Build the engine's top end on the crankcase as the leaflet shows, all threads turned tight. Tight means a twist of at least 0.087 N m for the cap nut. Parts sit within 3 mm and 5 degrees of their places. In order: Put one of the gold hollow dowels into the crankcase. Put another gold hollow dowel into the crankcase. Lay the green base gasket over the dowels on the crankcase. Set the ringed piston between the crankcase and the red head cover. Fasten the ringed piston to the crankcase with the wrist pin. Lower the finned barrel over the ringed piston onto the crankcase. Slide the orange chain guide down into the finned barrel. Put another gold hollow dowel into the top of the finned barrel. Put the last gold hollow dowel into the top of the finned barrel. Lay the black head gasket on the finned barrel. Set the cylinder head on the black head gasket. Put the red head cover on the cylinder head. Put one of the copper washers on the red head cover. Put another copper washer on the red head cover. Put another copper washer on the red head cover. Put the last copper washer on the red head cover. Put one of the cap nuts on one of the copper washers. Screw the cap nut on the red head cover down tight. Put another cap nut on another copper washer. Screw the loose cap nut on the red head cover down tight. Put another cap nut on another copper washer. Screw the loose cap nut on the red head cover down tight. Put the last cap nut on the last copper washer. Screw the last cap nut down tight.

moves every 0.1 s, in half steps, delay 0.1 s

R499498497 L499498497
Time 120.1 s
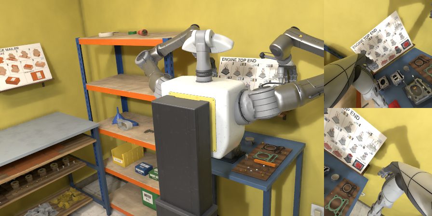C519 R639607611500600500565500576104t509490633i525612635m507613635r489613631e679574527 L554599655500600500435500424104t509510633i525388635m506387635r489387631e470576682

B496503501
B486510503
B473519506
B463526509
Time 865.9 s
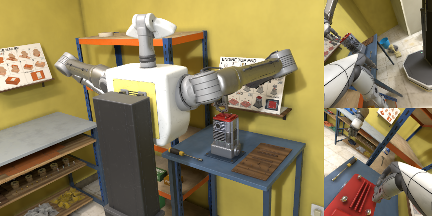C519 R571649653501600500434501575000t518542623i519561624m507549568r489546561e617565561 L451680649500600500406500535074t509510633i516388634m506453581r489457572e368566648

R500500494501516503500i500501500
R500500494500506500500t500498500
Ri500502500
Rt500498500
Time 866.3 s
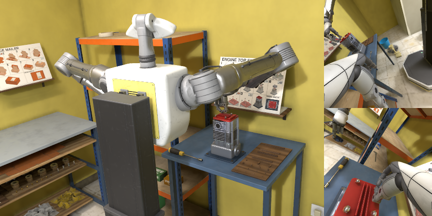C519 R570649652500600500443501582000t518540623i519563624m507549568r489546561e616562560 L450680649500600500406500535074t509510633i516388634m506453581r489457572e368566648

Rt499495500i499505500m500500501r500500501
Ri499505500m500499506r500498505
R501498498500490500500i499505500m500498508r500497507
R499498497500466500500i500501500m500498508r500498507
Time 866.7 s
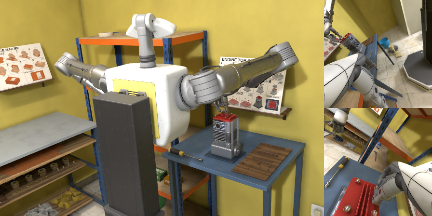C519 R570649652501600500442501581006t517536623i519567624m507548571r489545563e616564560 L451680649500600500406500535074t509510633i516388634m506453581r489457572e368566648

R499498497500440500500i500499500m499500506r500499505
R501498498500416500500i500498500m499501504r500500504
R500498500500402500500m500501503
R498498499499396502500m500500502
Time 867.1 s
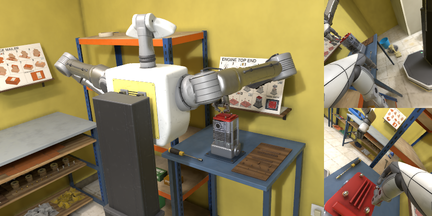C519 R571649652501600500409501542006t517535623i518567624m506547578r489543570e614578566 L451680649500600500406500535074t509510633i516388634m506453581r489457572e368566648

R496498499498396499500
R494498498498396499500
R494496498499396497500
R497496497499396497500
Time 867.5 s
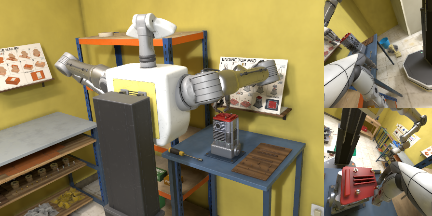C519 R570649653499600501406500465006t517535623i518567624m507547580r489543571e599582584 L450680649500600500406500535074t509510633i516388634m506453581r489457572e368566648

R499496496499396497500
R500496494499396496500
R497496495499396496500
R497496495499396496500
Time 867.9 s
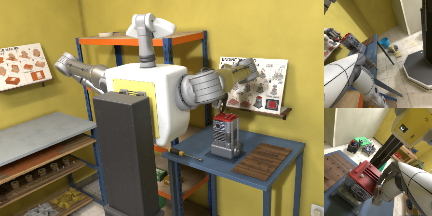C519 R570649653498600501458501409006t517535623i518567624m507547580r489543571e583579596 L450680649500600500406500535074t509510633i516388634m506453581r489457572e368566648

R499496496499394496500
R502496494499396496500e467444517
R502498494501396496500
R502496494501396496500
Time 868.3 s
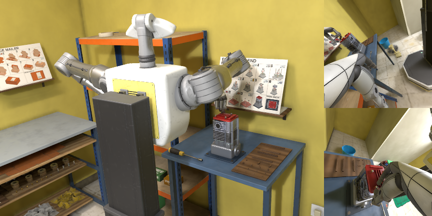C519 R569649652499600500536501407006t517535623i518567624m507547580r489543571e578567599 L450680649500600500406500535074t509510633i516388634m506453581r489457572e368566648

R502494494501398498500
R501496496501398498500
R501496496501396498500
R501496496500396500500
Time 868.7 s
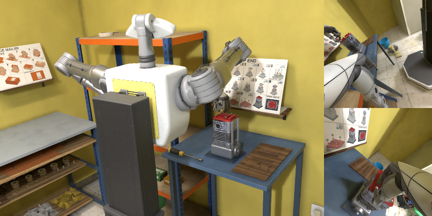C519 R569649652499600500592501461006t517535623i518567624m507547580r489543571e581554595 L450680649500600500406500535074t509510633i516388634m506453581r489457572e368566648

R502498494500398500500
R502498494502398501500
R503498497502398501500
R503498497502398501500
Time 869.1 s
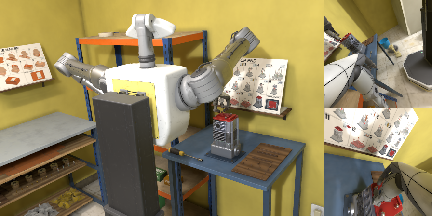C519 R570649652500600499596500530006t517535623i518567624m507547580r489543571e587546588 L450680649500600500406500535074t509510633i516388634m506453581r489457572e368566648

R501498496501404503500t501504500i500497500e553484446
R501500496501420503500t501506500i500495500
R503500497501444503500
R503498497501474503500t501506500i501495500
